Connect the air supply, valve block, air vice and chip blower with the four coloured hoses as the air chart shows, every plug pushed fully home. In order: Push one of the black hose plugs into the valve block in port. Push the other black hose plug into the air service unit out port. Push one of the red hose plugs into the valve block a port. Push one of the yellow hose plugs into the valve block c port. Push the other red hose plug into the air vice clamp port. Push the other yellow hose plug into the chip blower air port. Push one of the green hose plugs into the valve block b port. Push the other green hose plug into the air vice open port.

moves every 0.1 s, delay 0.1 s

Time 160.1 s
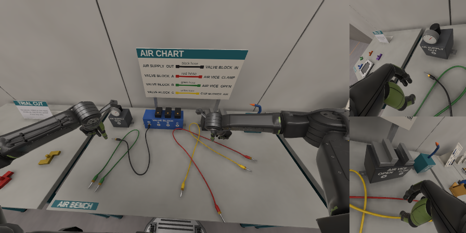C545 R558637345497600498583504555028t515525624i524568626m506568625r490540566l478539560e601561297 L412620337506600493577491437027t515474624i523432625m506432626r490459566l479461559e375571268

L503483489503516502500
L503482487503517502500
L503482486503517501500
L504483485503517501500
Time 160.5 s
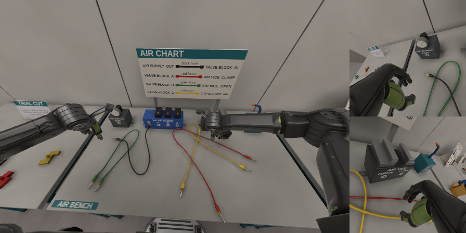C545 R558637345497600498583504555028t515525624i524568626m506568625r490540566l478539560e601561297 L413613332502600497559497419027t515474624i523432625m506432626r490459566l479461559e371565259

L504484486503516502500
L502490491502509501500
hold
hold
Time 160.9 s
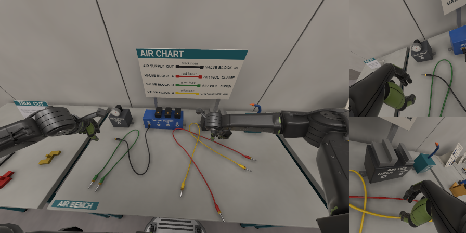C545 R558637345497600498583504555028t515525624i524568626m506568625r490540566l478539560e601561298 L413609329500600500546500411027t515474624i523432625m506432626r490459566l479461559e369561252

hold
hold
hold
R502499499 L502498499
L503498499
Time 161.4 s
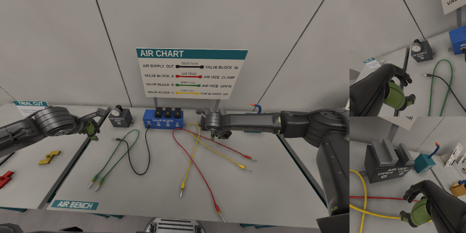C545 R558637345497600498583504555028t515525624i524568626m506568625r490540566l478539560e601561297 L413609329500600500546500411027t515474624i523432625m506432626r490459566l479461559e369561252

hold
hold
hold
B500501503
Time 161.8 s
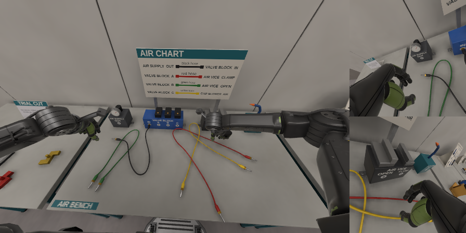C545 R558637345497600498583504555028t515525624i524568626m506568625r490540566l478539560e601561297 L414609329500600500546500411027t515474624i523432625m506432626r490459566l479461559e369561253

B501504510
B501508521
B502512533
B503515543
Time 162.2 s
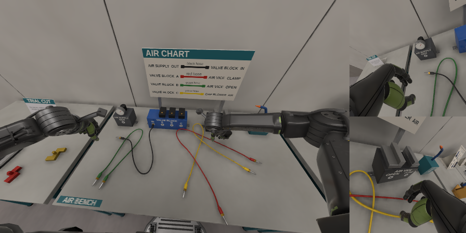C545 R558637345497600498583504555028t515525624i524568626m506568625r490540566l478539560e600561297 L414609329500600500546500411027t515474624i523432625m506432626r490459566l479461559e368561253

R499499499 B503519552
B503521559
B503524566
B503526572
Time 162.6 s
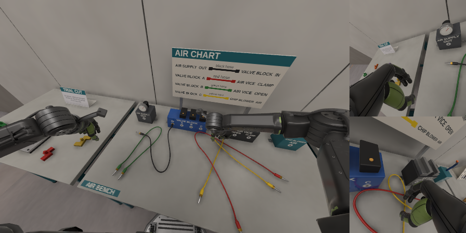C545 R558638345497600498583504555028t515525624i524568626m506568625r490540566l478539560e601561297 L414609329500600500546500411027t515474624i523432625m506432626r490459566l479461559e369561252

B503527574
B504527576
B504527577
B503526574
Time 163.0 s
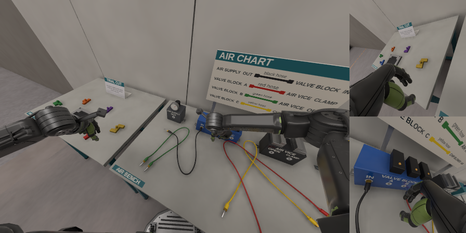C545 R559637345497600498583504555028t515525624i524568626m506568625r490540566l478539560e602561297 L414609328500600500546500411027t515474624i523432625m506432626r490459566l479461559e370561252

B503526571
B503524565
B503521559
B503518551
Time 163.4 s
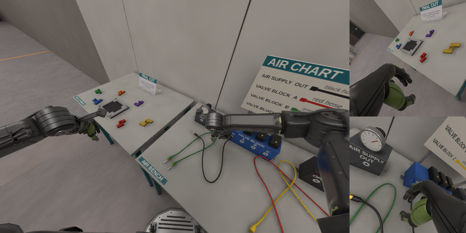C545 R559637345497600498583503555028t515525624i524568626m506568625r490540566l478539560e602561297 L414609328500600500546500411027t515474624i523432625m506432626r490459566l479461559e370561252

B502515541
B502511531
B501507520
B501503509
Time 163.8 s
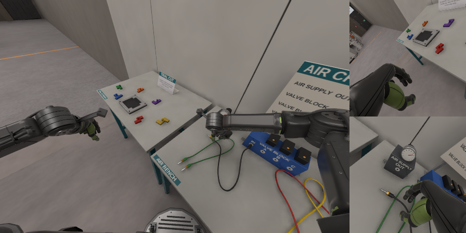C545 R559637345497600498583503555028t515525624i524568626m506568625r490540566l478539560e602561297 L414609329500600500546500411027t515474624i523432625m506432626r490459566l479461559e370561253

hold
hold
hold
hold
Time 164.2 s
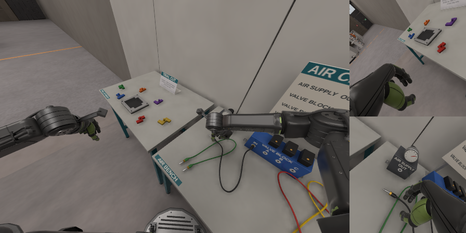C545 R559638345497600498583504555028t515525624i524568626m506568625r490540566l478539560e601561297 L414609329500600500546500411027t515474624i523432625m506432626r490459566l479461559e369561253

hold
hold
hold
hold
R514499510
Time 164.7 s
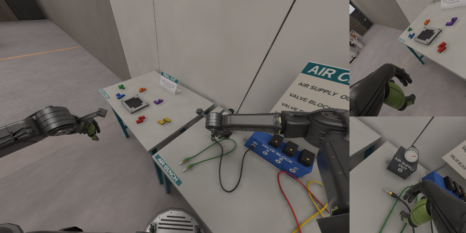C545 R559637345497600498583504555028t515525624i524568626m506568625r490540566l478539560e601561297 L414609329500600500546500411027t515474624i523432625m506432626r490459566l479461559e369561253

R527499521
R532500525
R529500523
R518499513501501501500
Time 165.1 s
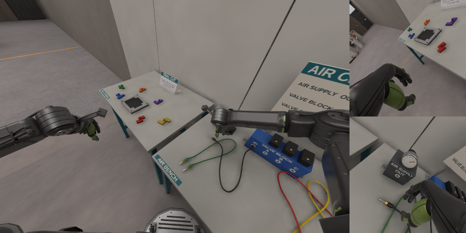C545 R569638354497600497583504555028t515525624i524568626m506568625r490540566l478539560e604561295 L414609329500600500546500411027t515474624i523432625m506432626r490459566l479461559e369561253

R506498504
hold
hold
hold
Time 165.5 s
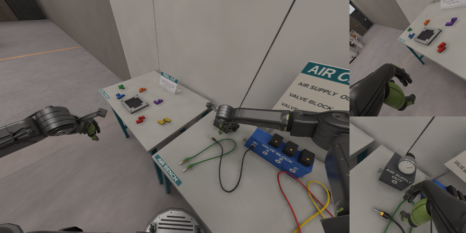C545 R572637357496600498584504554028t515525624i524568626m506568625r490540566l478539560e605560294 L414609329500600500546500411027t515474624i523432625m506432626r490459566l479461559e369561253

hold
R501500499
R500500499
hold
hold
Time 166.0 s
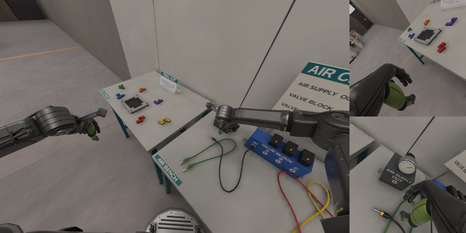C545 R572638357496600498584504554028t515525624i524568626m506568625r490540566l478539560e605561295 L414609329500600500546500411027t515474624i523432625m506432626r490459566l479461559e369561253

hold
R493512500500499500500
R484525501500498500500
R481530502500498499500
R483528502500498499500
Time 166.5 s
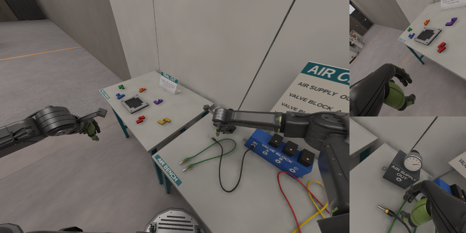C545 R567645357497600498583504556028t515525624i524568626m506568625r490540566l478539560e599566298 L414609329500600500546500411027t515474624i523432625m506432626r490459566l479461559e369561253

R489524500
R497519499
R501514499
R501509499
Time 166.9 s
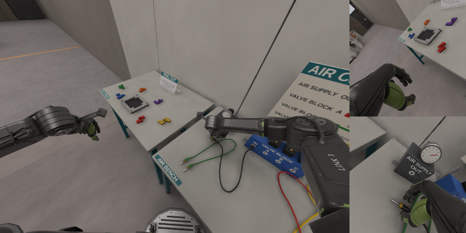C545 R563655358498600497582503557028t515525624i524568626m506568625r490540566l478539560e595571299 L414609329500600500546500411027t515474624i523432625m506432626r490459566l479461559e369561252

hold
R500502498i500501500
hold
Ri500502500
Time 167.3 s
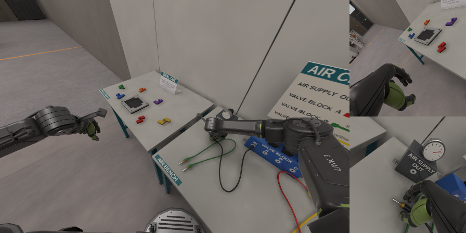C545 R563657358498600498582503557028t515525624i524567625m506568625r490540566l478539560e595572300 L414609329500600500546500411027t515474624i523432625m506432626r490459566l479461559e369561253

Rt500505500i500497500m500495500
R500503498499500500500
R500503498498500499500
R499502498t499504500i500496500m500495500
Rt499504500m500495500
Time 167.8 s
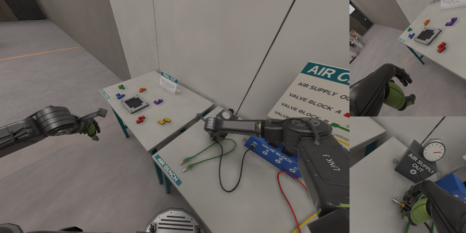C545 R563657359499600497582502557020t516529624i524566625m506563625r490540566l478539560e594572300 L414609329500600500546500411027t515474624i523432625m506432626r490459566l479461559e369561253

Ri500496500m500495500
Rt500504500i500496500m500495500
Rt500499500i500496500m500499500
Ri500495500
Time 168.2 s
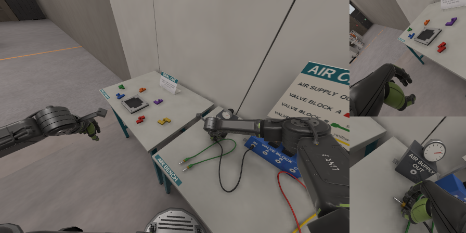C545 R563656359499600497582502557013t515532625i524562625m506558626r490540566l478539560e594572300 L414609329500600500546500411027t515474624i523432625m506432626r490459566l479461559e369561253

R500501497i500495500m500501499
Rt500501500i500495500
Ri500498500m500499500
Rt501512497i499496498m500494498r500500499l501500499
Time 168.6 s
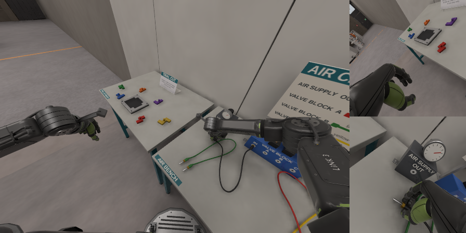C545 R564656358499600497582502557013t515530625i524558626m506559625r490540566l478539560e594572300 L414609329500600500546500411027t515474624i523432625m506432626r490459566l479461559e369561253

R499501498t503523492i498491496m499490496r500500497l501500497
Rt504529488i497487494m499487494
Rr500500497
Rt503527489i497486495m499487494r500500497l501501497
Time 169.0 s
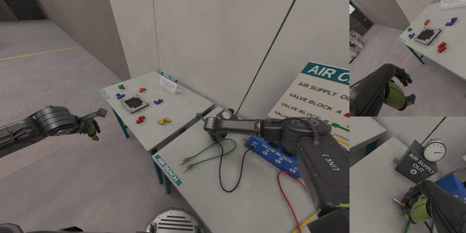C545 R563656358499600497582503557009t515534624i524558625m506557625r490540563l479539557e594572300 L414609329500600500546500411027t515474624i523432625m506432626r490459566l479461559e369561253

hold
Rm499487493r500500497
Ri498486494r500500497l500500498
hold
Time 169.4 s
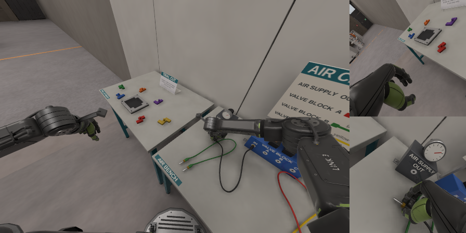C545 R563656358499600497582503557009t514534624i523558625m505557625r490540560l479540555e594572300 L414609329500600500546500411027t515474624i523432625m506432626r490459566l479461559e369561253

Rr500501497l500500498
hold
hold
R500497498r499501499l500501499
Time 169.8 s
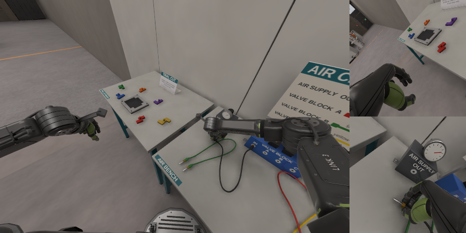C545 R563657358499600497582503557009t514534624i524557625m505557625r491541557l479540552e594572300 L414609329500600500546500411027t515474624i523432625m506432626r490459566l479461559e369561253

R501493498500500501500
R502487498505500504500
R502482497511500508500r500502499l500501499
R502481497514501510500
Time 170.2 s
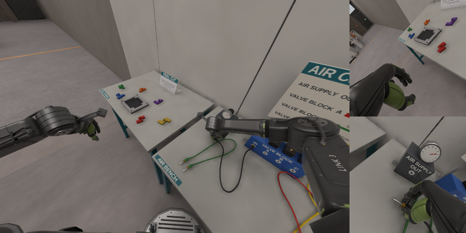C545 R563652358493600504582503557009t514534624i524557625m505557625r490542556l478541552e600569297 L414609329500600500546500411027t515474624i523432625m506432626r490459566l479461559e370561252

R502483496515502510500
R500488497510506509500
R499491497504512507500
R497494498501516506500
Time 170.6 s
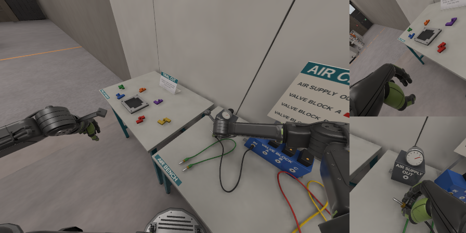C545 R562646358482596521587506549009t514534624i524557625m505557625r490543556l478542551e606569293 L414609329500600500546500411027t515474624i523432625m506432626r490459566l479461559e369561253

R496496497500517506500
R496497496500517505500
R496497496501517505500
R496498496501517505500
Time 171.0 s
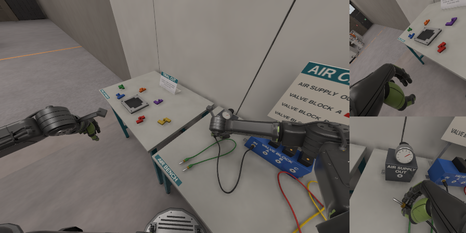C545 R560645357480594527596514525009t514534624i524557625m505557625r490543556l478542551e603570294 L414609329500600500546500411027t515474624i523432625m506432626r490459566l479461559e369561253

R497499497500517505500
R497499497500517505500
R496499497501517505500
R496499497501518505500
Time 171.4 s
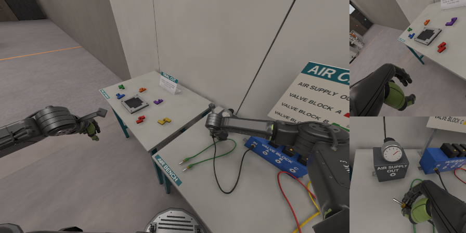C545 R559645356480592533598521499009t514534624i524557625m505557625r490543556l478542551e600573296 L414609329500600500546500411027t515474624i523432625m506432626r490459566l479461559e369561253

R496499497501517505500
R496499497501517505500
R496500496501517505500
R496500496501517505500
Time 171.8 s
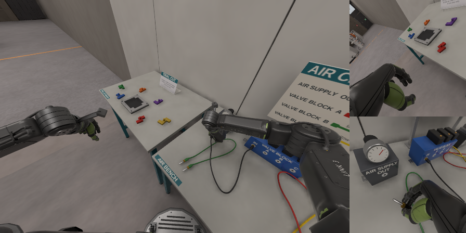C545 R557645355483590539592529474009t514534624i524557625m505557625r490543556l478542551e597575297 L414609329500600500546500411027t515474624i523432625m506432626r490459566l479461559e369561253

R497499497501517505500
R497499497501517505500
R495499496502517505500
R494499496501516505500
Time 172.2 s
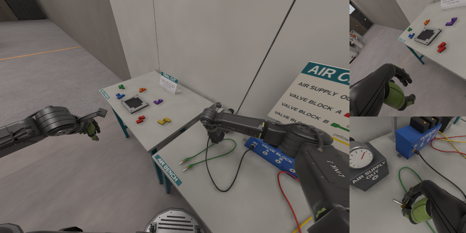C545 R555645354487588545580536452009t513534624i524557625m505557625r490543556l478542551e595578298 L414609329500600500546500411027t515474624i523432625m506432626r490459566l479461559e369561252

R496499497501515506500
R498501497497510508500
R501501499492504512500
R503501500489501514500
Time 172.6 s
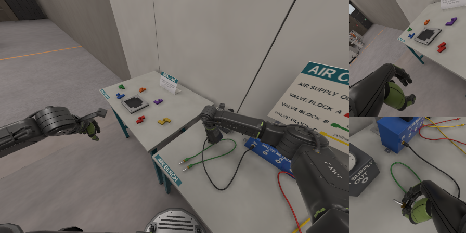C545 R553645353483589542566542438009t513534624i524557625m505558625r490543556l478542551e595579297 L414609329500600500546500411027t515474624i523432625m506432626r490459566l479461559e370561253

R502501500489500514500
R501500500493500510500
R501499500498500505500
hold
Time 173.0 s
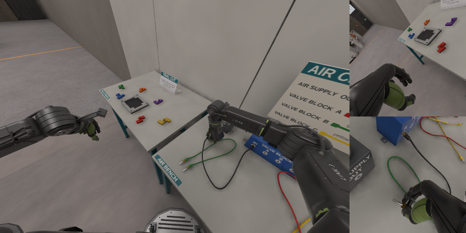C545 R553646353470590532560544433009t513534624i524557625m505558625r490543556l478542551e596580296 L414609329500600500546500411027t515474624i523432625m506432626r490459566l479461559e369561252

hold
hold
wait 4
R513500510499501500500
R524502521499503500500
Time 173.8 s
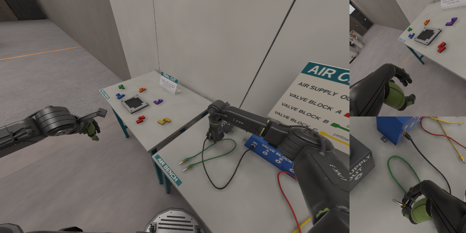C545 R554646354470590532560544433009t513534624i524557625m505558625r490543556l478542551e596580297 L414609329500600500546500411027t515474624i523432625m506432626r490459566l479461559e369561253

R528503525499503500500
R528502524500503500500
R524501521t506527489i497487495m500486493
R519500516500501500500
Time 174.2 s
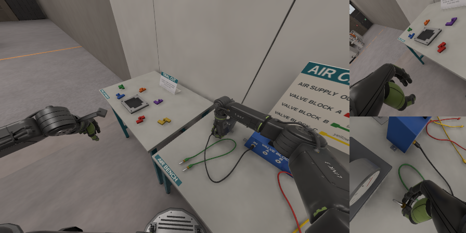C545 R566647365471590532557543430009t513534624i524557625m505558625r490543556l478542551e592579299 L414609329500600500546500411027t515474624i523432625m506432626r490459566l479461559e369561252

R514499510500501500500
R509499507
R507499505
R505499503
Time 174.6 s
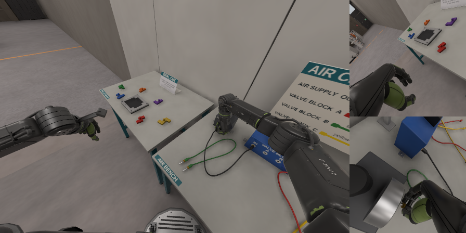C545 R571648370471590532556543429009t513534624i524557625m504557625r490543556l478542551e589578301 L414609329500600500546500411027t515474624i523432625m506432626r490459566l479461559e369561252

R505499503
R505499502
R503499501
hold
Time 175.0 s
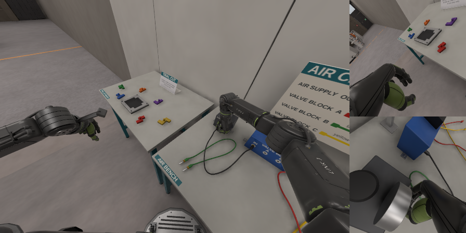C545 R573648371471590532556543430009t513534624i524557625m504557625r490543556l478542551e588578302 L414609329500600500546500411027t515474624i523432625m506432626r490459566l479461559e369561252

hold
hold
R501498500
R501498501
R502499502
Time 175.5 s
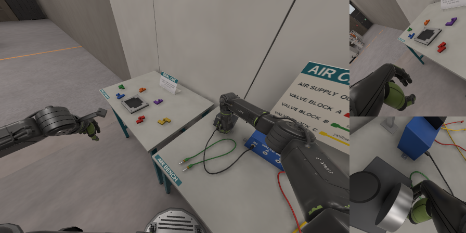C545 R573647372471590532556543429009t513534624i524557625m504557625r490543556l478542551e587578302 L414609329500600500546500411027t515474624i523432625m506432626r490459566l479461559e369561252

R503499502
hold
hold
R503499501
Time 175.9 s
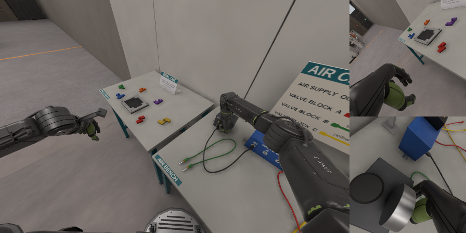C545 R573647373471590532556543429009t513534624i524557625m504557625r490543556l478542551e586577302 L414609329500600500546500411027t515474624i523432625m506432626r490459566l479461559e369561253

R505499502i497486494m501485493
R506499503
R507498505
R508498505
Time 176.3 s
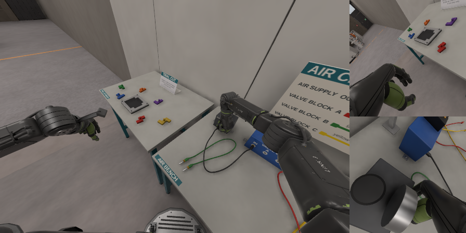C545 R574648374471590532556543429009t513534624i523557625m507557625r490543556l478542551e585577303 L414609329500600500546500411027t515474624i523432625m506432626r490459566l479461559e370561253

R506499504t507527489m499487493
hold
hold
hold
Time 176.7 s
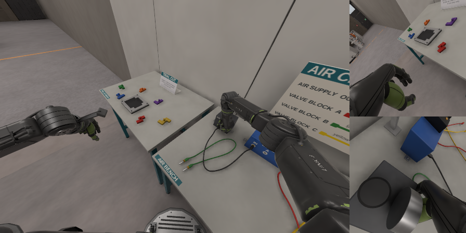C545 R575648374471590532556543429008t513534624i523557625m508557625r490543556l478542551e584577304 L414609329500600500546500411027t515474624i523432625m506432626r490459566l479461559e370561253

R503498501t506521492i499490496m498490495
R501498500t502507498i500496499m499496499
R501498499t500499500i500501500m500501500
R501498499501500499500t500497500i499503500m501503500
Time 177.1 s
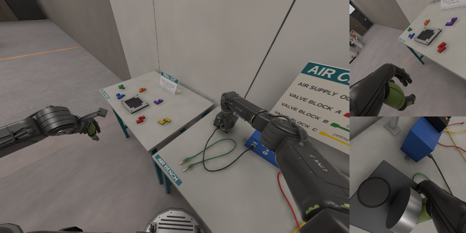C545 R575648374471590532556543429010t513533624i523558625m508558626r490543556l478542551e584577303 L414609329500600500546500411027t515474624i523432625m506432626r490459566l479461559e370561253

R501499499503500497500t500495500i500505500m501505500
R500499498505500495500t501494500i500507500m499507499r500498504l500499504
R497499496506502491500t502497500i501506500m498506499l500499503
R495499494508505488500i500503500m498503500r500498507l501498506
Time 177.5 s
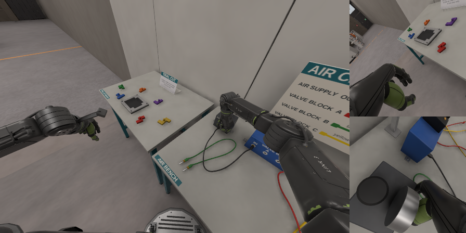C545 R575647374477590537558543431022t513528624i523564625m508565625r490542558l478541553e588577302 L414609329500600500546500411027t515474624i523432625m506432626r490459566l479461559e369561252

R494500493508505488500m499500500l500499503
R494500493508505487500i500499500l500500503
R493500495508506487500r500500502l500500502
R494500495507506488500r500500502
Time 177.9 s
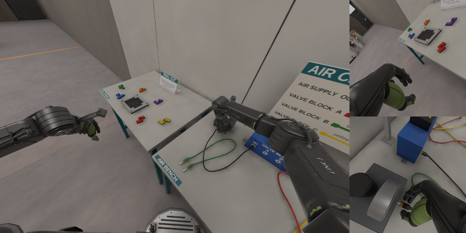C545 R573647372498587549561540432023t515528624i523566625m507566625r490541563l478540557e589578301 L414609329500600500546500411027t515474624i523432625m506432626r490459566l479461559e369561252

R494500494507505487500r500500502
R495500494508505487500l501500501
R494501495508505487500r500499501
R495501495508506487500
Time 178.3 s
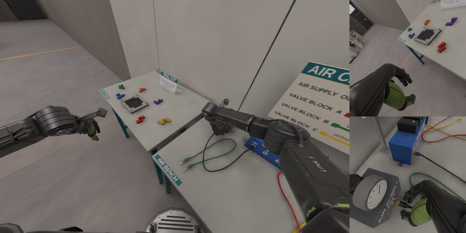C545 R571648371519579558563535431023t515528624i523565625m507566625r490541565l479540559e584580303 L414609329500600500546500411027t515474624i523432625m506432626r490459566l479461559e369561252

R494501495508506487500l500499501
R495501495507505488500
R497501496504503493500
hold
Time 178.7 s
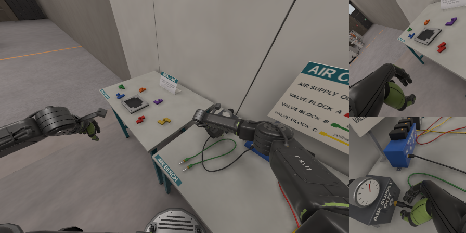C545 R569648369538567564564531430023t515528624i523565625m507566625r490540566l479539560e577582304 L414609329500600500546500411027t515474624i523432625m506432626r490459566l479461559e370561252

hold
hold
R500499498t500504500i500495500m500496500
hold
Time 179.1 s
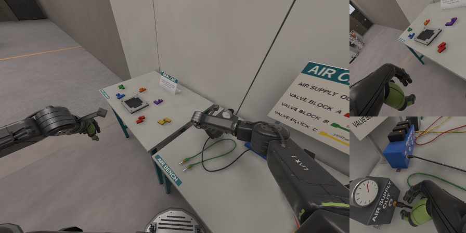C545 R569648369538567564564531429021t515528624i523564625m507565625r490540566l479539560e577582304 L414609329500600500546500411027t515474624i523432625m506432626r490459566l479461559e369561253

Rt500504500i500495500m500496500
Rt500503500i500495500m500495500
Rt500503500i500495500
Rt500503500i500495500m500495500
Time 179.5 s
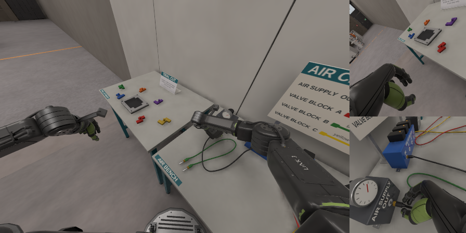C545 R569648369538567564564531429010t515533624i524558626m507559625r490540566l479539560e577582304 L414609329500600500546500411027t515474624i523432625m506432626r490459566l479461559e370561252

Rt500504500i500494500m500495500
Ri500499499m500495500
R502500500t500504500i500500499m500495500
R503500502t500505500m500495500
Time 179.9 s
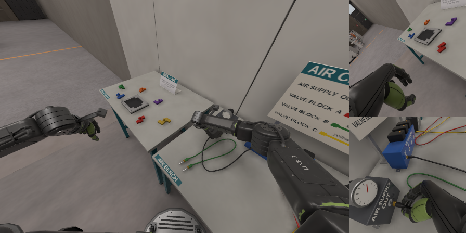C545 R569648369538567564564531429004t515536624i524556625m507554625r490540566l479539560e577582304 L414609329500600500546500411027t515474624i523432625m506432626r490459566l479461559e370561253

R506499503t500501500m500495500
R509498506t501500500m500494500
R511498508t502510497i499496499m499495498l500501499
R513498510r500501498
